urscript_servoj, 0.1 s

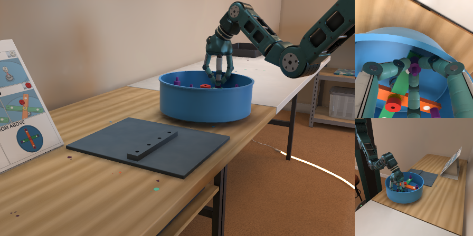R joints -23 35 90 12 -86 164, 559 227 92, 2 0 -100, -75 -67 -1, 15, tips 0 -15 151, 15 9 151, -14 8 151. Torso joints 624. Base. Camera -634 684 370, 92 -24 -31, -25 -97 1
servoj([-0.4036, 0.6127, 1.5698, 0.2012, -1.4967, 2.8697])
rq_move(228)
set_thumb([0.000, -0.015, 0.151])
set_index([0.015, 0.009, 0.151])
set_middle([-0.014, 0.008, 0.151])
set_torso([0.624])
set_base([0.000, 0.000, 0.0000])

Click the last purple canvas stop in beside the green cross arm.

servoj([-0.4053, 0.6026, 1.5352, 0.2029, -1.4632, 2.8639])
rq_move(254)
set_thumb([0.000, 0.000, 0.143])
set_index([-0.005, -0.003, 0.139])
set_middle([0.006, -0.003, 0.140])
set_base([0.000, 0.000, 0.0001])
